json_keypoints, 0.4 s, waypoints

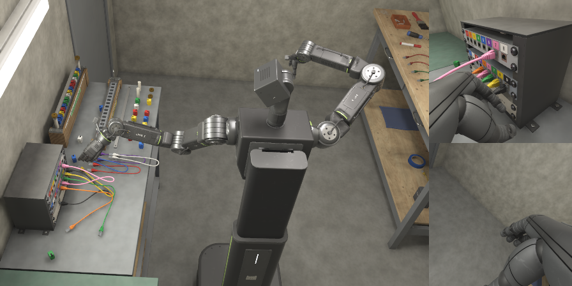R 545 -159 354, 0 0 -100, 100 0 0, 81, tips 13 -10 103, 18 89 104, 3 90 105, -11 90 102, -24 88 86. L 169 767 119, 14 60 -79, 95 -31 -7, 11, tips 13 -23 105, 13 -56 106, 6 -37 60, -8 -35 53, -17 -32 49. Base. Camera -1159 343 1588, 70 -7 -71, -2 -100 8
{"right": {"points": [545.2, -159.2, 473.5, 494.6, -159.3, 353.6, 595.2, -159.4, 353.4], "thumb": [12.5, -10.3, 103.3], "index": [17.8, 89.0, 104.3], "middle": [3.3, 89.6, 105.3], "ring": [-10.6, 89.9, 102.2], "little": [-23.7, 87.8, 85.8]}, "left": {"points": [151.5, 695.0, 213.3, 183.3, 762.4, 118.0, 154.0, 772.1, 120.1], "thumb": [12.6, -22.7, 104.7], "index": [12.5, -55.5, 105.7], "middle": [5.6, -36.9, 60.1], "ring": [-8.0, -34.8, 53.2], "little": [-17.5, -32.0, 48.9]}, "base": [0.0, 0.0, 0.000]}

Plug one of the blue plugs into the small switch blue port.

{"right": {"points": [545.2, -159.1, 473.5, 494.6, -159.3, 353.6, 595.2, -159.4, 353.4]}, "left": {"points": [206.0, 684.7, 147.7, 245.0, 745.8, 50.8, 216.3, 756.9, 51.1], "thumb": [12.9, -22.4, 104.6], "index": [12.4, -55.5, 105.7], "middle": [5.6, -37.0, 61.8], "ring": [-8.0, -33.8, 55.1], "little": [-17.6, -32.9, 49.7]}, "base": [0.1, -0.1, 0.000]}
